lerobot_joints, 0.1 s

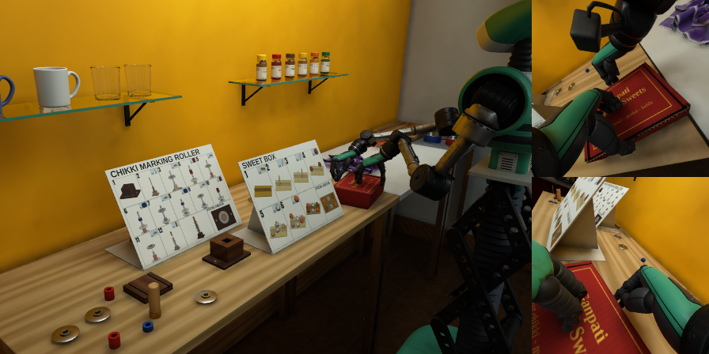R joints 54 10 -60 39 101 -44 -46, 587 13 59, -11 35 -93, 65 73 20, 0, tips 12 62 116, 20 47 125, 4 40 121, -13 47 122, -27 49 109. L joints 23 11 -50 99 -5 -84 62, 453 -8 79, 0 -8 -100, -99 -17 2, 70, tips 15 -3 124, 21 -90 126, 4 -88 125, -12 -90 122, -27 -89 109. Torso joints 402. Base. Camera -255 1602 660, 58 -75 -32, -78 -62 3
{"right_j1.pos": 54.5, "right_j2.pos": 10.3, "right_j3.pos": -60.3, "right_j4.pos": 39.1, "right_j5.pos": 100.6, "right_j6.pos": -44.4, "right_j7.pos": -46.3, "right_grip.pos": 0, "right_thumb_x.pos": 12.4, "right_thumb_y.pos": 61.9, "right_thumb_z.pos": 116.0, "right_index_x.pos": 20.5, "right_index_y.pos": 47.0, "right_index_z.pos": 124.5, "right_middle_x.pos": 4.4, "right_middle_y.pos": 40.4, "right_middle_z.pos": 121.1, "right_ring_x.pos": -12.7, "right_ring_y.pos": 47.1, "right_ring_z.pos": 121.9, "right_little_x.pos": -27.4, "right_little_y.pos": 49.0, "right_little_z.pos": 109.2, "left_j1.pos": 23.2, "left_j2.pos": 11.2, "left_j3.pos": -49.7, "left_j4.pos": 99.3, "left_j5.pos": -4.7, "left_j6.pos": -83.6, "left_j7.pos": 62.0, "left_grip.pos": 73, "left_thumb_x.pos": 14.8, "left_thumb_y.pos": -3.3, "left_thumb_z.pos": 124.2, "left_index_x.pos": 20.7, "left_index_y.pos": -89.9, "left_index_z.pos": 125.5, "left_middle_x.pos": 4.2, "left_middle_y.pos": -87.6, "left_middle_z.pos": 124.9, "left_ring_x.pos": -12.2, "left_ring_y.pos": -90.5, "left_ring_z.pos": 122.0, "left_little_x.pos": -26.7, "left_little_y.pos": -88.8, "left_little_z.pos": 109.2, "t1.pos": 402.0, "forward.pos": 0.0, "left.pos": 0.0, "turn_left.pos": 0.0}

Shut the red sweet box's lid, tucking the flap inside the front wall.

{"right_j1.pos": 54.6, "right_j2.pos": 10.2, "right_j3.pos": -60.2, "right_j4.pos": 38.7, "right_j5.pos": 100.7, "right_j6.pos": -44.5, "right_j7.pos": -46.5, "right_grip.pos": 0, "right_thumb_x.pos": 18.0, "right_thumb_y.pos": 69.7, "right_thumb_z.pos": 111.3, "right_index_x.pos": 19.4, "right_index_y.pos": 32.2, "right_index_z.pos": 117.7, "right_middle_x.pos": 4.8, "right_middle_y.pos": 39.0, "right_middle_z.pos": 121.1, "right_ring_x.pos": -12.7, "right_ring_y.pos": 47.0, "right_ring_z.pos": 121.9, "right_little_x.pos": -27.4, "right_little_y.pos": 48.9, "right_little_z.pos": 109.2, "left_j1.pos": 23.0, "left_j2.pos": 11.0, "left_j3.pos": -49.6, "left_j4.pos": 98.7, "left_j5.pos": -3.8, "left_j6.pos": -83.6, "left_j7.pos": 61.9, "left_grip.pos": 74, "left_thumb_x.pos": 15.3, "left_thumb_y.pos": -4.0, "left_thumb_z.pos": 124.7, "left_index_x.pos": 20.7, "left_index_y.pos": -89.4, "left_index_z.pos": 125.8, "left_middle_x.pos": 4.0, "left_middle_y.pos": -88.5, "left_middle_z.pos": 126.5, "left_ring_x.pos": -12.2, "left_ring_y.pos": -89.9, "left_ring_z.pos": 122.0, "left_little_x.pos": -27.5, "left_little_y.pos": -92.1, "left_little_z.pos": 107.9, "t1.pos": 401.7, "forward.pos": -0.2, "left.pos": 0.0, "turn_left.pos": 0.0}
